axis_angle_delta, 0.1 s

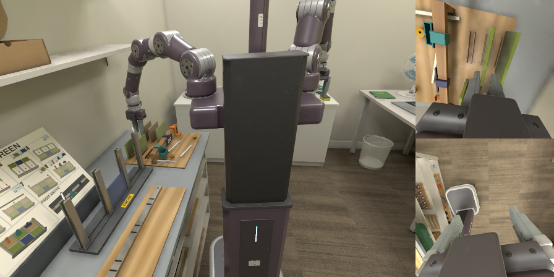R 297 -355 333, 0 0 -100, 0 -100 0, 94. L 365 561 152, 0 0 -100, 20 98 0, 20. Base. Camera -781 145 683, 88 3 -47, 0 -100 -5

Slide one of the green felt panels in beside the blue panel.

right position: 0.0 0.0 0.0
left position: 0.0 0.0 -0.3
base: 0.0 0.0 0.0
